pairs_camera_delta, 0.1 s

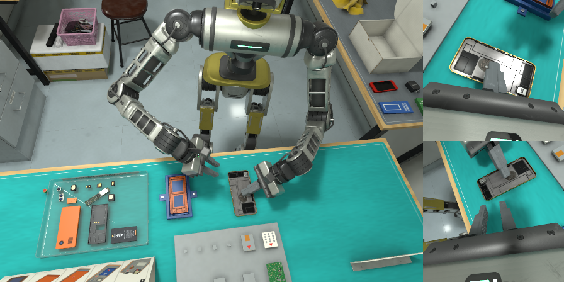R 11 93 819, 65 44 62, -13 86 -49, 25. L 118 175 851, -72 52 46, -32 -84 44, 0. Base. Camera 840, 6 -48 -88

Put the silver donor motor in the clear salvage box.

R: position x=+45 y=+0 z=+7 rotation rx=+0.4 ry=-4.2 rz=-7.7 | L: position x=+0 y=+3 z=+8 rotation rx=+0.8 ry=+0.9 rz=-0.3 grip=+1
